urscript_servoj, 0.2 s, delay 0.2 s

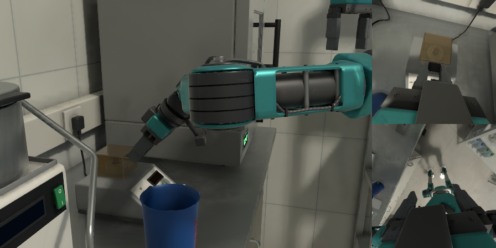R joints 131 12 -83 97 -48 98 -88, 282 22 387, 0 0 -100, 0 -100 0, 94. L joints 20 91 -28 116 -134 71 -100, 435 520 141, 46 46 -75, 71 -71 0, 29. Torso joints 231. Camera -340 798 433, 85 -45 -26, -47 -88 0
servoj([2.2889, 0.2030, -1.4436, 1.6955, -0.8297, 1.7140, -1.5436]) # right
rq_move(0) # right
servoj([0.3476, 1.5892, -0.4960, 2.0164, -2.3309, 1.2414, -1.7403]) # left
rq_move(175) # left
set_torso([0.231])

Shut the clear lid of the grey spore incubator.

servoj([2.2886, 0.2041, -1.4435, 1.6969, -0.8299, 1.7136, -1.5434]) # right
servoj([0.3472, 1.5918, -0.4965, 2.0180, -2.3301, 1.2402, -1.7383]) # left
rq_move(135) # left
